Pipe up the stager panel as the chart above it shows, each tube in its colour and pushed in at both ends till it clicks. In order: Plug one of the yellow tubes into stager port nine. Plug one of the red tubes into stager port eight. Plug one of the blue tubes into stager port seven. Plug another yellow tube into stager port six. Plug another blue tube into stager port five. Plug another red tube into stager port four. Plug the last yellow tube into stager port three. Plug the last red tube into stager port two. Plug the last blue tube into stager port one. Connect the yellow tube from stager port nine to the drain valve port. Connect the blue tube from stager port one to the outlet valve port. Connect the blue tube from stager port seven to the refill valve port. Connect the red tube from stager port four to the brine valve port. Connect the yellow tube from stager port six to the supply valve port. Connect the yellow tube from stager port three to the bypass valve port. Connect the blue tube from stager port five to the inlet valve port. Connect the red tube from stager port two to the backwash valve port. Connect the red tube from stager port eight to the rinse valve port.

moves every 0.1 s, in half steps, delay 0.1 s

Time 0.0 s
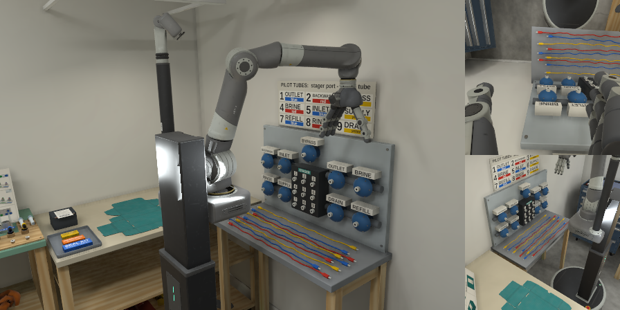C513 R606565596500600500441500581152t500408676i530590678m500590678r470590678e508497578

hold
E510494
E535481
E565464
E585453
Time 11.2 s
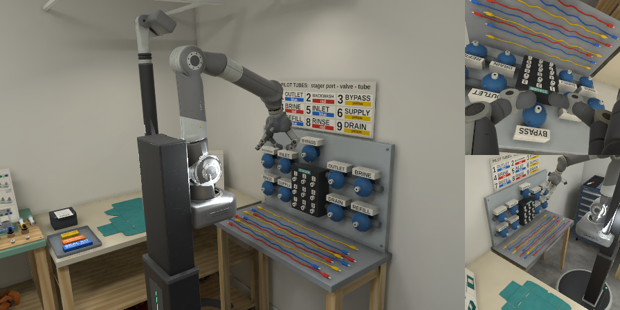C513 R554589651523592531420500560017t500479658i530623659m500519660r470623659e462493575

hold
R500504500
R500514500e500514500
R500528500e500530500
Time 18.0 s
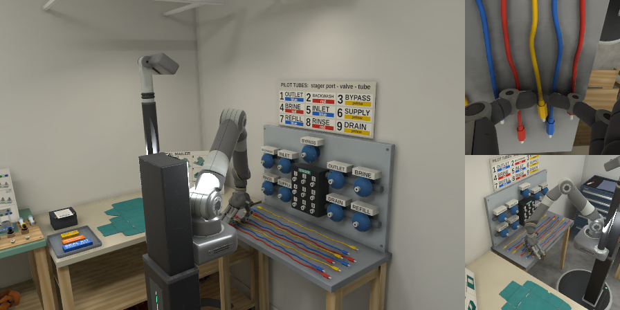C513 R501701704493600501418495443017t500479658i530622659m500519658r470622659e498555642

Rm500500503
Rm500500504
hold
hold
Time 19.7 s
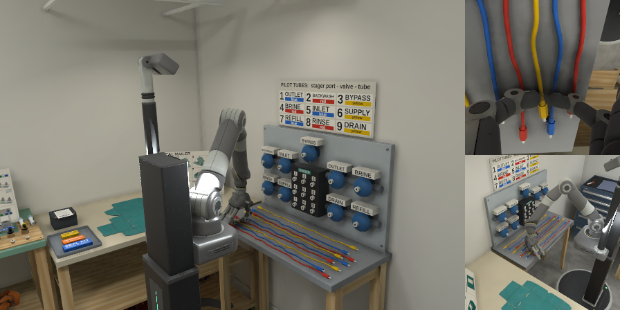C513 R501700704494600501418495444011t500486658i530621660m500520659r470621660e498555641

R502508497t500503500
R502510497t500503500m500502502
Rt500503500
Rt500503500m500502502
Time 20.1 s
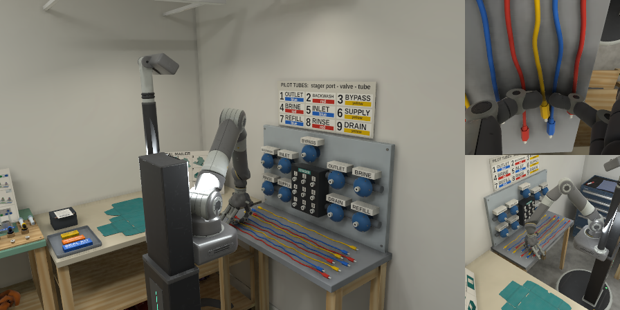C513 R501701704494600501418495444009t500488658i530621660m500520658r470621660e498555641

Rt500503500
Rt500504500
hold
Rt500504500
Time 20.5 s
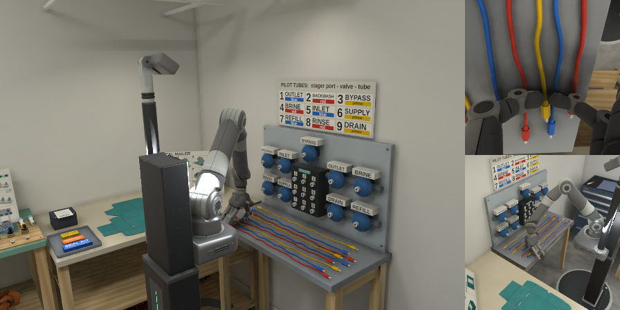C513 R501701704494600501418496444007t500490658i530621660m500521658r470621660e498555641

Rt500504500
Rt500500499m500499501
Rt500503497i500500499m500493498r500500499
Rt500507494i500497502m500486494r500497502
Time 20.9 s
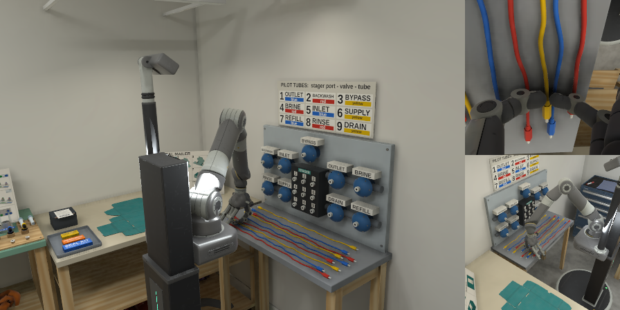C513 R501701704494600501418495444004t500493658i530621660m500520658r470621660e498555641

Rt500511492i500494505m500481491r500494505
Ri500494505r500494505
Ri500495503m500484493r500495503
Ri500496503r500496503
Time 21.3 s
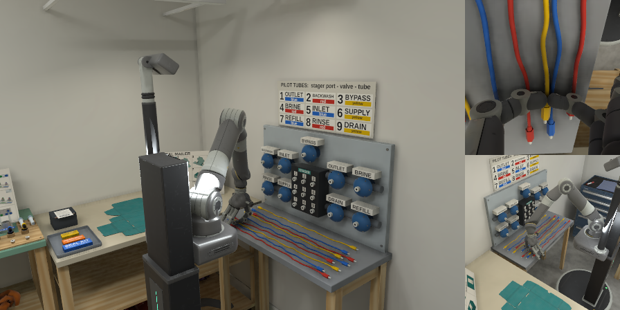C513 R501701704494600501418495443000t500494656i530613667m500517657r470613667e498555642

Ri500496502r500496502
R500500500i500494504r500494504
Ri500496502r500496502
Rt500511493i500495503m500483492r500495503
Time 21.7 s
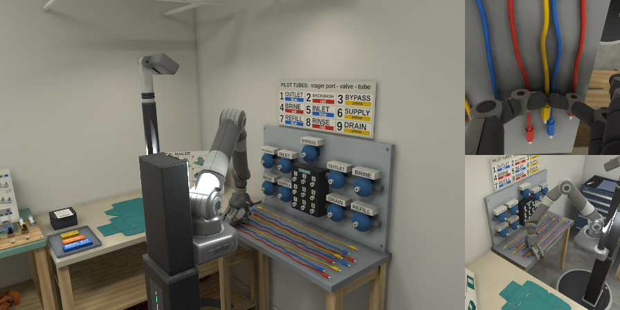C513 R501701704494600501418495443000t500494657i530608670m500517657r470608670e498555641

hold
R500500500i500495502r500495502
hold
Ri500497501r500497501
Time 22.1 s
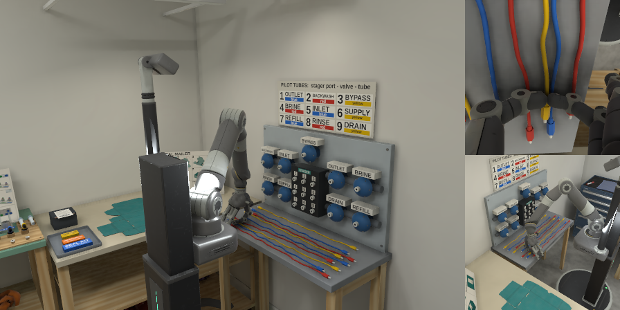C513 R501700704494600501418495444000t500494657i530600674m500516658r470600674e498555641

Rt500512492i500495502m500483491r500495502
Rt500511492i500495502r500495502
Rt500505495i500503498m500487494r500503498
Rt500494499i500519489m500495499r500519489
Rt500487501i500522487m500501502r500522487
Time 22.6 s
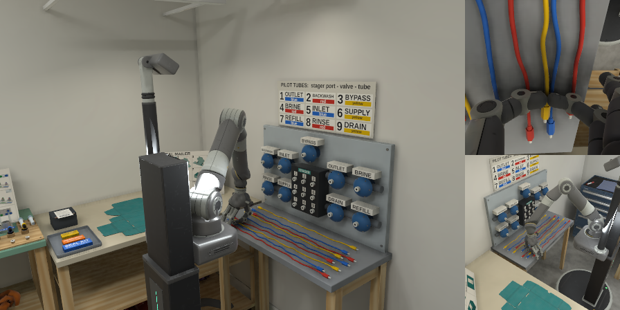C513 R501700704494600501418495444000t500494657i530597675m500516658r470597675e498555641

Rt500486501m500502502
Rt500487501i500513490m500504503r500513490
Rt500490501m500505503
Rt500493500
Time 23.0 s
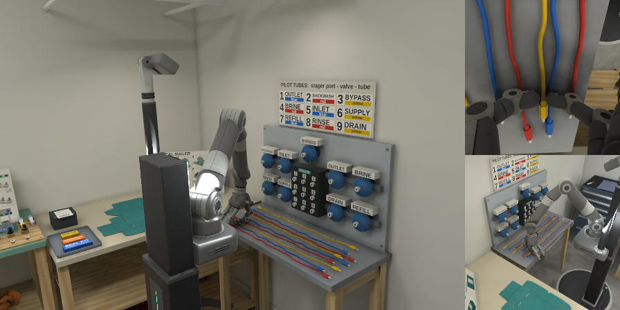C513 R501700704494600501418495443012t500480658i530621660m500515659r470621660e498555641

Rm500505503
Ri500501499m500505503r500501499
Rt500500501
Rt500501501m500506504
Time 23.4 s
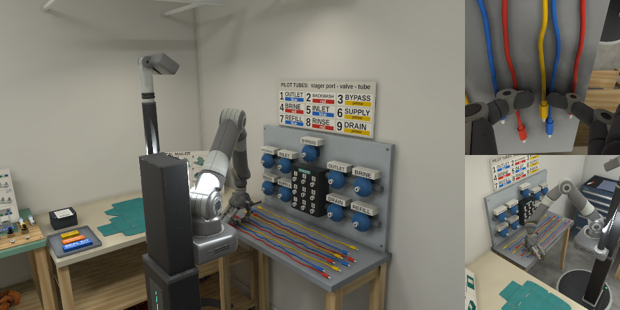C513 R501700704494600501418495443018t500475657i530624657m500516659r470624657e498555641

Rt500502501
Rt500503501
Rt500503500
Rt500503500m500506504
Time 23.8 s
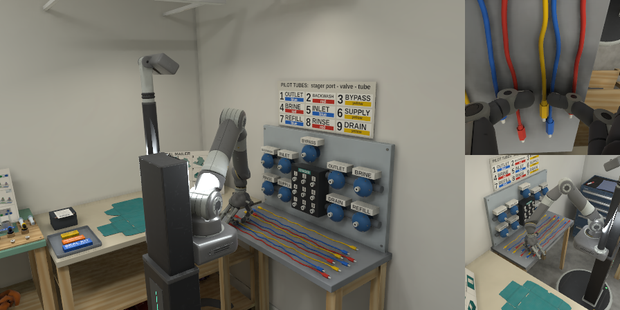C513 R501700704494600501418495443017t500477658i530625657m500517660r470625657e498555641

hold
Rt500502500
R498502499m500507504
R499488497t500502499
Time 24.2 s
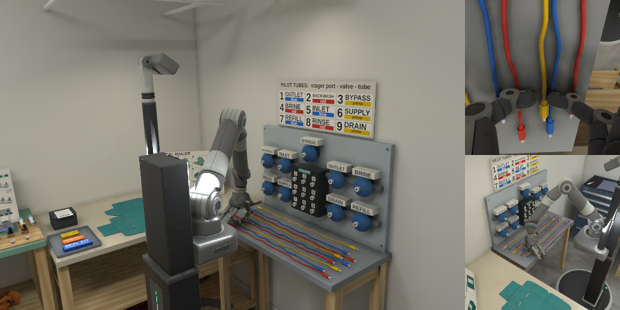C513 R501700704494600501418495443015t500479658i530625657m500517660r470625657e498555641

R500472496
R501452498503504502500t500500499m500502500
R500440500507510504500m500496498
R502436501509514505500t500499500m500495497
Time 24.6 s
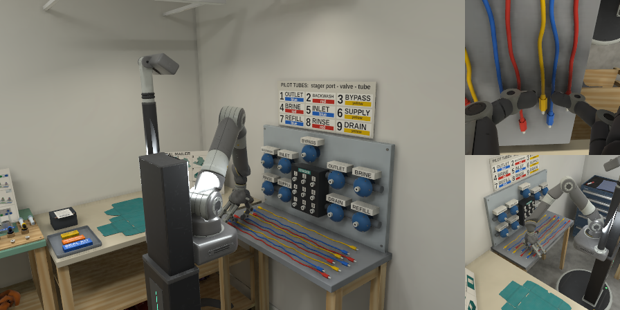C513 R501692704493600503416495445019t500480658i530625657m500523663r470625657e497549634

R502438501509516508500
R500452500507514507500
R500468500507510504500m500499499
R499484502503506502500
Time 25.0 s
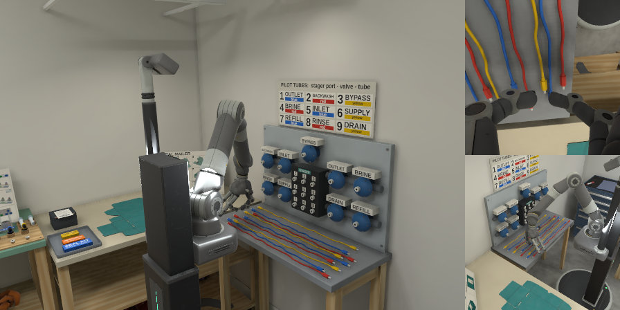C513 R501680704489599510411495455016t500480658i530625657m500519661r470625657e496543626

hold
hold
hold
R502504497499508502500
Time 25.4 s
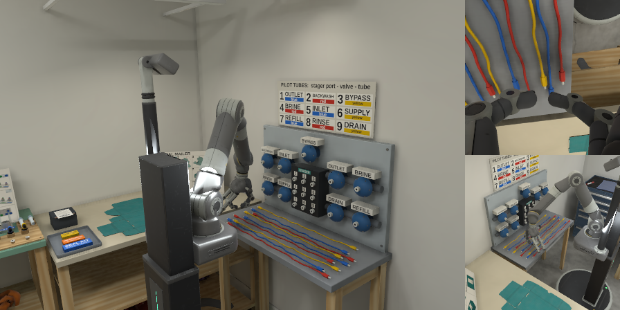C513 R501679704489599511410495456015t500480658i530625657m500518660r470625657e496543625

R503508495499518502500
R504510490499526502500
R502512489498532503500
R505512489498534503500
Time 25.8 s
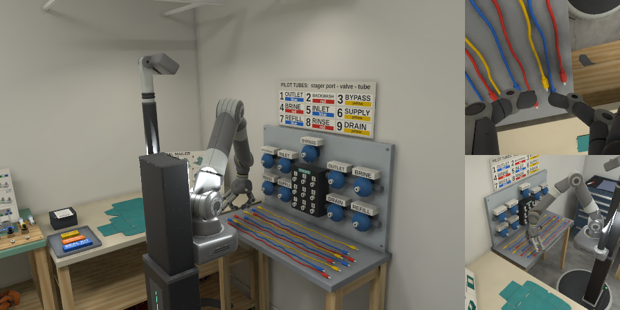C513 R501681703489599512404493471015t500480658i530625657m500518660r470625657e495543626

R505514489498534503500
R503514488498534503500
R505514489500534504500
R505514489500534504500e491500504
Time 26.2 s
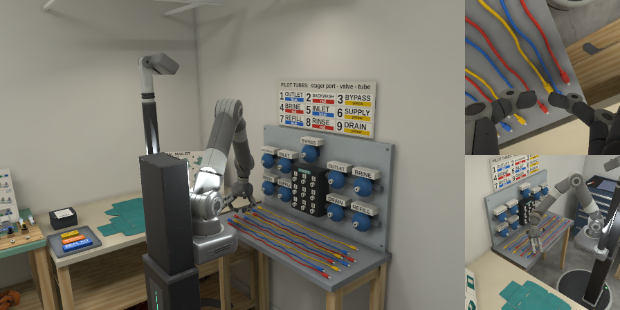C513 R502684700490599513401490498015t500480658i530625657m500518660r470625657e494543626

R503514488498534503500
R502512489500534504500
R505512489500534504500
R506512487500534504500
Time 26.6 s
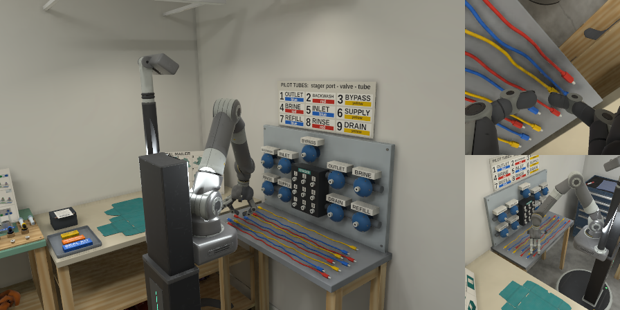C513 R503687698490598515403487522015t500480658i530625657m500518660r470625657e493543627

R503512488500534504500
R506510487500534504500
R505510489502534504500
R503514488502534504500
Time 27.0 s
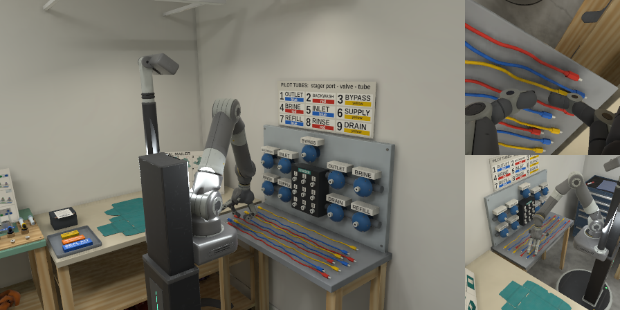C513 R505690695491598518415483550015t500480658i530625657m500518660r470625657e492543627

R503518488501532503500
R504522490501526503500
R503528492501518503500
R502534497502510501500
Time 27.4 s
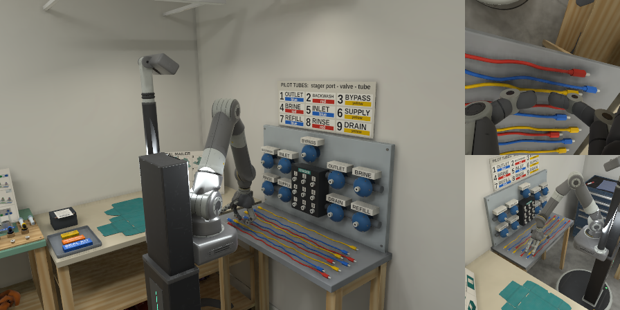C513 R505694693493598521429481568015t500480658i530625657m500518660r470625657e493544629

R503538499
R507524504
R513506510
R520504517
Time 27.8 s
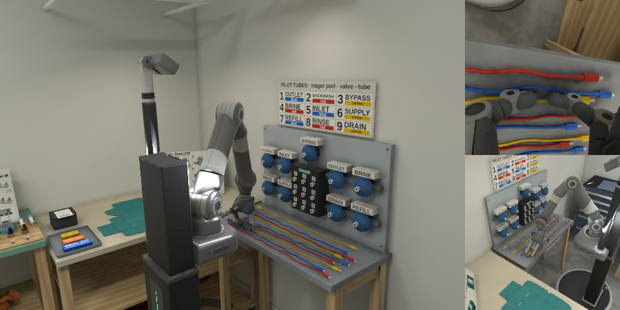C513 R506700693494598521431481570015t500480657i530625657m500518660r470625657e495547632

R523504519
R523504516t500499502
R519500514
R513478510e496492491
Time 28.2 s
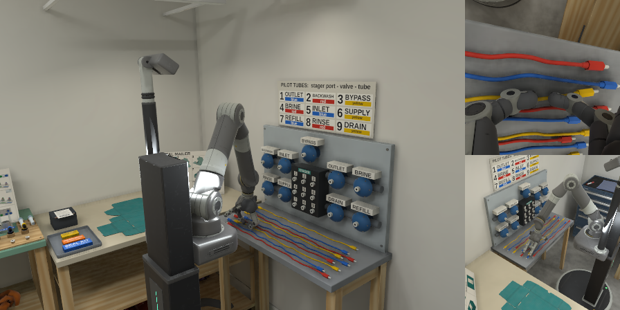C513 R510700696494598521431481570015t500481657i530625657m500518660r470625657e497548633

R506454506502496501500t500498502e481478477
R496450507500488500500t500499500
R491460511499480497500
R488474516498472496500t500500499
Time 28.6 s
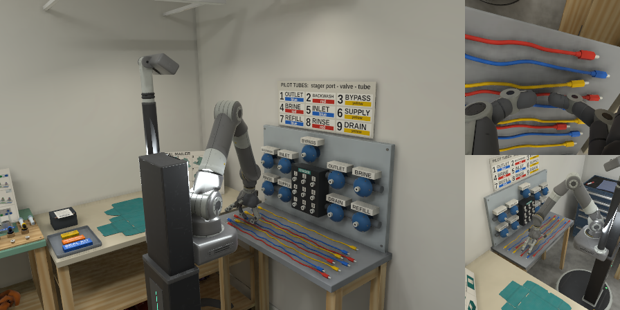C513 R511691699493598521427481565016t500479659i530625657m500518660r470625657e493544629

R486480519497466493500
R485480521497464493500
R482480522499462494500
R483482520499462494500
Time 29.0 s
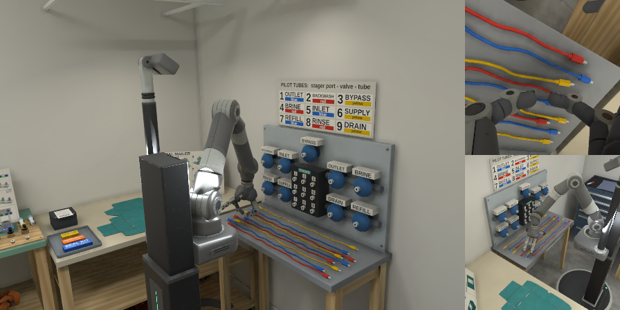C513 R508686703493598517411486544016t500479658i530625657m500518660r470625657e491544629

R485482521500464493500
R484484523501464494500
R485484521501464494500
R486484519501466494500
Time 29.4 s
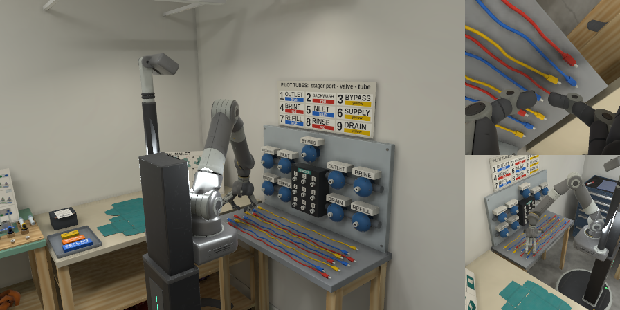C513 R504682708493599515402490516016t500479658i530625657m500518660r470625657e491544630

R484486518501466494500
R488488516500472496500
R492492509499482497500
R497496505501492498500
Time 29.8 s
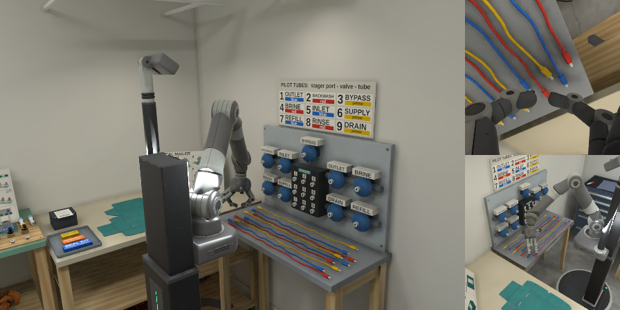C513 R501680711494599514400494494016t500479658i530625657m500518660r470625657e491544630

hold
hold
R498508499500492500500
R497516498497482501500
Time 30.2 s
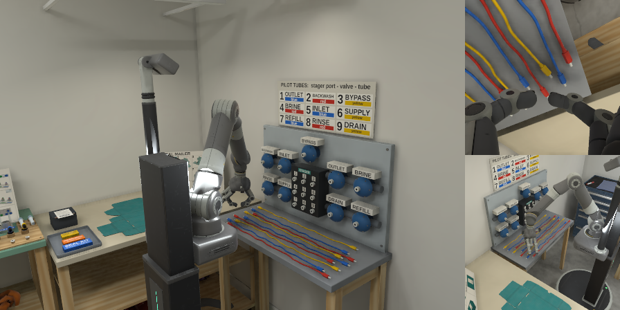C513 R501679712494599514401495490016t500479658i530625657m500518660r470625657e491545630

R498524496494474499500
R496530495494468499500
R493532496494466499500
R496528495495468497500
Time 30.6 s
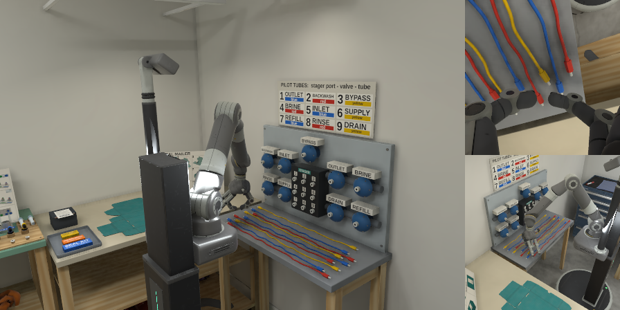C513 R500684711492599509404495472016t500479658i530625657m500518660r470625657e494547634

R496526495495468497500e501516522
R494526494493468496500
R495530497495474497500
R498536499497482498500
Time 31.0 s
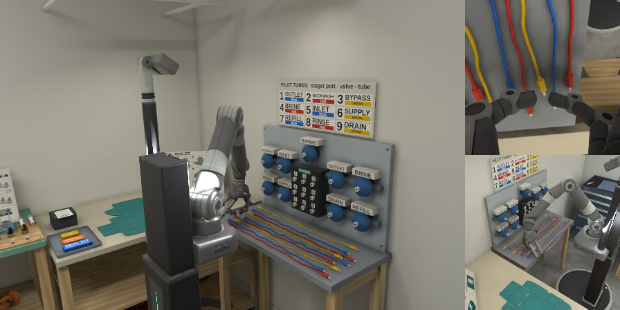C513 R499691709493600503415495448016t500479658i530625657m500518660r470625657e495551638

R501538498
R498536496500498500500
R486520484
R475506473
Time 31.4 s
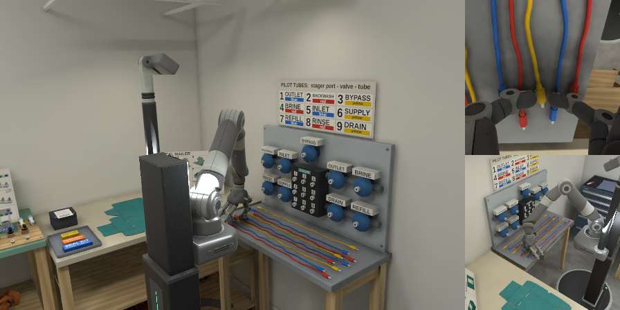C513 R498699709494600500419495441016t500479658i530625657m500518660r470625657e497556643

R479498477
R491500488
R511502493
R524504491m500500501
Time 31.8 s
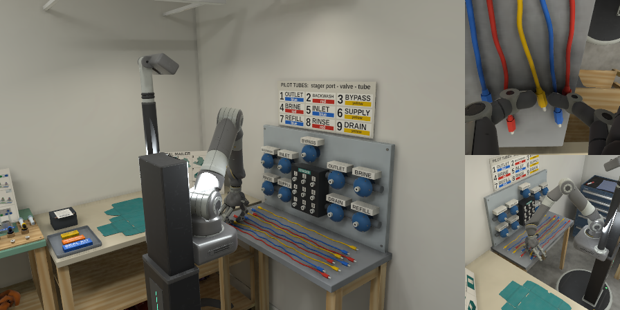C513 R495699705494600501419495441015t500479658i530625657m500518660r470625657e495554642

R523508489
R517508487
R511508490
R507508497
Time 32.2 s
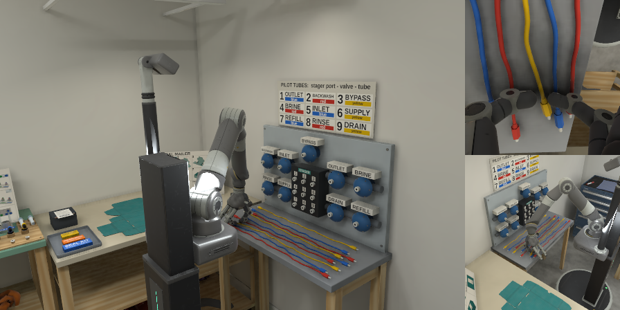C513 R499700703493600501419495441015t500479658i530625657m500518659r470625657e498554641

hold
hold
Rm500501502
Rt500505500m500501501
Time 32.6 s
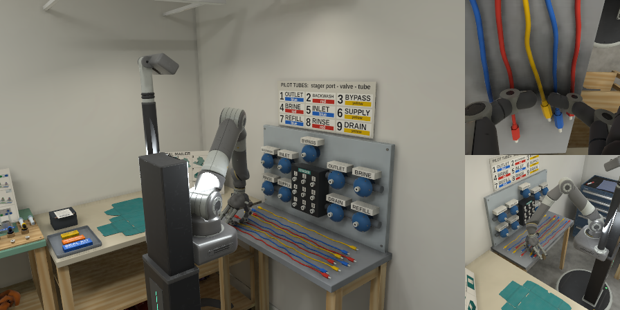C513 R499700702493600501419495441015t500480658i530625657m500518659r470625657e498554641

R501504498
hold
R500504500t500504500m500501501
Rt500504500
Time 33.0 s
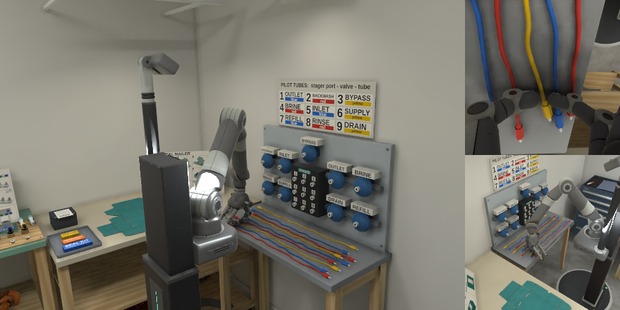C513 R499700702494600501419495441011t500483658i530625657m500518659r470625657e498554640

hold
R500506500t500504500
Rm500501501
Rt500503500
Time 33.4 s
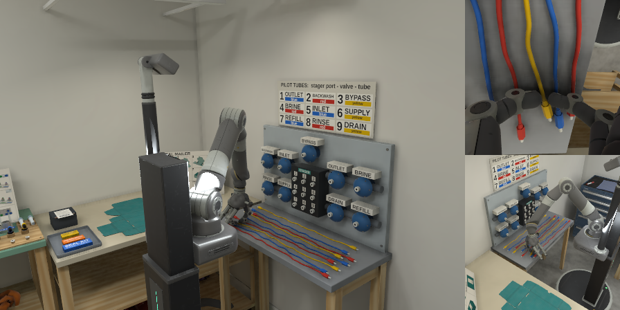C513 R499700702494600501419495441008t500487658i530625657m500519659r470625657e498554641

Rt500504500
Rm500501501
Rt500504500
Rt500504499
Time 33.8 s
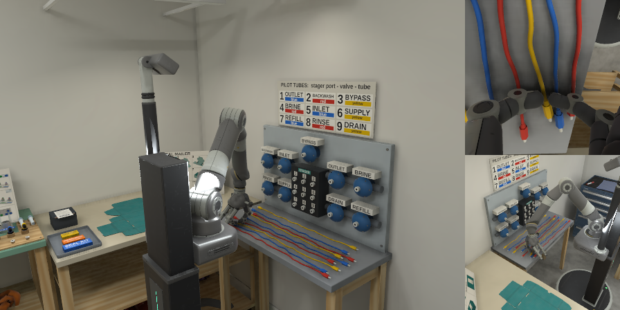C513 R499701703494600501419495441006t500490658i530625657m500519659r470625657e498554641

hold
Rt500504500
Rm500501501
Rt500501498i500498502m500496499r500498502
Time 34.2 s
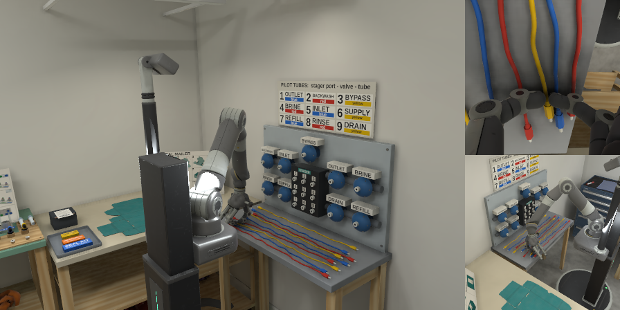C513 R499701703494600501419495441002t500493658i530625657m500519659r470625657e498554641

Rt500502500i500500499m500497502r500500499
hold
R500506500t500500499m500499500
Rt500506496i500499500m500491496r500499500
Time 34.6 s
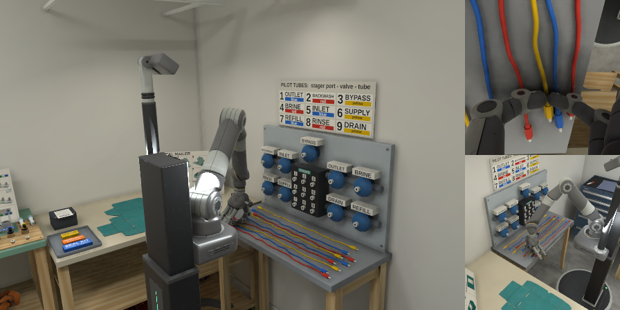C513 R499700702494600501419495441000t500494658i530620661m500518659r470620661e498554641

Rt500510492i500497502m500483491r500497502
Rt500512492i500495504m500481490r500495504
Ri500495504m500481491r500495504
Ri500496503r500496503
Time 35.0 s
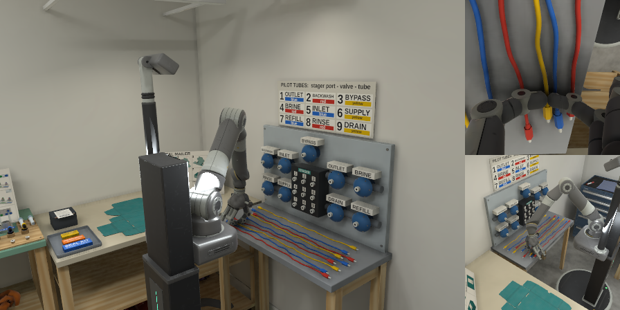C513 R499701702494600501419495441000t500495657i530612668m500517658r470612668e498554641

Ri500497502r500497502
R500504500
R500482500i500498501r500498501
R503452499i500498501r500498501
R508422498502504497500i500497502r500497502
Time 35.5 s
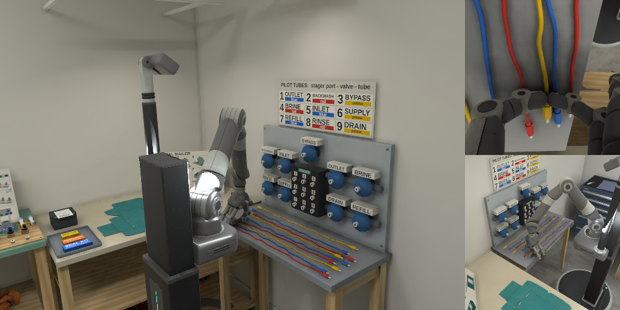C513 R499698702494600501419495441000t500495657i530608670m500516659r470608670e498553640

R518404497506508494500t500512492i500496502r500496502
R525398497507510493500i500496502m500481490r500496502
R532398498508510491500i500498501r500498501e461454438
R537398502509510489500i500496502r500496502
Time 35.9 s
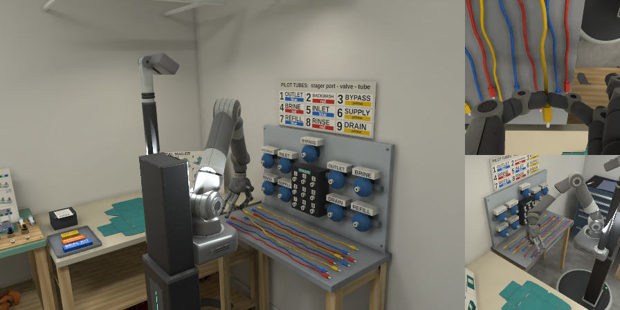C513 R505673702500600507415504447000t500495658i530603673m500516659r470603673e490540623

R538400503509512489500i500496502r500496502
R545404504507512488500t500513491m500481489
R546406505507512488500i500497501r500497501
R546406505507514488500i500497501r500497501
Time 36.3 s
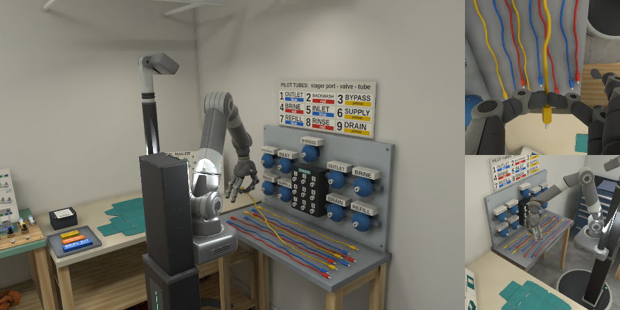C513 R514654703508599513412513454000t500495658i530600674m500516659r470600674e485535614

R547406503508514486500i500497501r500497501
R555410499507518485500i500496501r500496501
R563416497508522484500i500497501r500497501
R567430490509526482500
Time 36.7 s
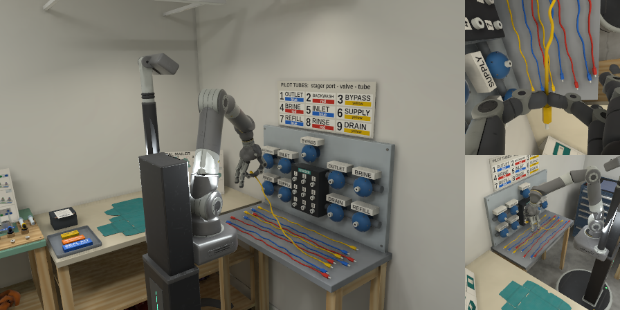C513 R527631703522596518409527470000t500495658i530595676m500516659r470595676e480531603

R566446480506530483500
R559468473506532483500
R554492465503534483500
R549516460502534485500
